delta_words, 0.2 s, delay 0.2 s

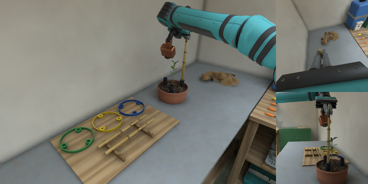R 259 220 969, 57 57 59, 72 0 -69, 7. Base. Camera 590, -1 50 87, 100 3 0

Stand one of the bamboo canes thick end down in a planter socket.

R down 34 near 1 tipaway 0 close 7
